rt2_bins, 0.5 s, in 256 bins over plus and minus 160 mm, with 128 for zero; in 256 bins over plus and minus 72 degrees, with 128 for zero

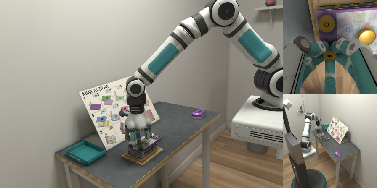R 482 363 871, 0 1 -100, -89 -45 0, 16, tips 0 -16 146, 14 -4 147, 9 13 147, -9 14 146, -16 -5 146. Base. Camera -28 1002 1339, 58 -76 -29, -81 -58 -7

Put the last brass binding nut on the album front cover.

0 127 128 128 128 128 72 253 128 128 128 128 128 128 128 128 128 128 128 128 128 128 128 128 128 128
